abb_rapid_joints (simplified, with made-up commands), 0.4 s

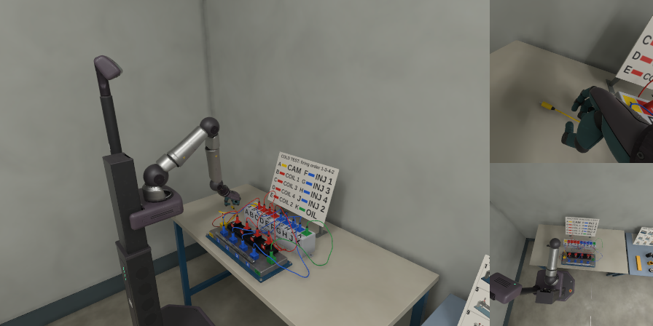R joints 7 56 12 116 2 -32 11, 529 74 62, 7 29 -95, 98 -20 1, 12, tips 17 28 107, 17 66 108, 6 43 74, -10 40 66, -21 39 59. Torso joints 806. Base. Camera -396 -1322 903, 56 76 -32, 79 -61 -4
MoveAbsJ [7.4,56.4,12.2,116.3,2.0,-32.5,11.2], v10, fine, tool0;
g_MoveTo 12.1;
Set_thumb [17.2,27.8,106.8];
Set_index [17.4,66.3,108.2];
Set_middle [6.2,43.5,73.7];
Set_ring [-9.7,40.2,65.6];
Set_little [-21.4,39.4,59.2];
Set_torso [806.2];
Set_base [0.0,0.0,0.0];

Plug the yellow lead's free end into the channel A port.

MoveAbsJ [19.5,65.5,21.5,109.0,-13.1,-31.9,18.3], v150, fine, tool0;
Set_thumb [17.2,28.4,106.0];
Set_middle [6.1,43.5,73.6];
Set_ring [-9.9,40.5,65.4];
Set_little [-21.3,39.6,59.2];
